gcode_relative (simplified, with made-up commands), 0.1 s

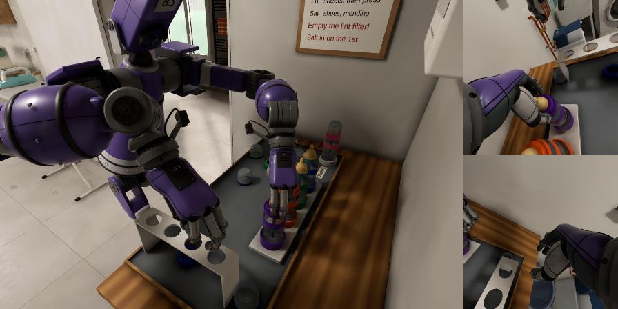R 525 -316 1142, 1 0 -100, 99 -17 1, 42, tips 15 18 124, 24 75 125, 7 75 125, -10 40 66. L 569 -87 1044, 2 -1 -100, -51 86 -2, 43, tips 17 -18 124, 24 -75 125, 6 -77 125, -10 -42 56. Base. Camera 733 -527 1477, -47 71 -53, 84 54 -2

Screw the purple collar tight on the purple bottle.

T2 G91 G1 X0.2 Y0.4 Z-0.5 A0.0 B0.0 C-4.4 S28.6
